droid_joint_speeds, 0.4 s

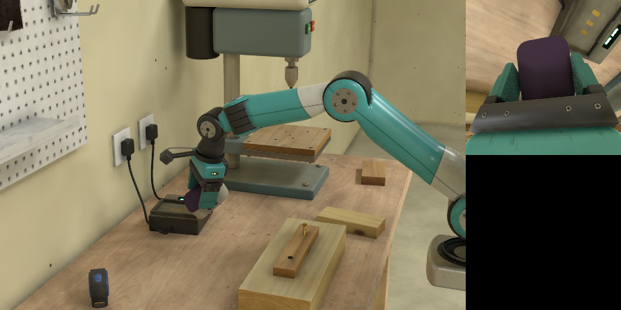R joints -1 45 68 9 52 -49, 848 -119 129, 24 -9 -97, 64 -73 23, 73. Torso joints 661. Camera 267 1291 741, 32 -89 -32, -94 -33 0

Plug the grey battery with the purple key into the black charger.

[0.25, 0.04, -0.04, -0.57, -0.36, 0.72, 0.33, 0.000]
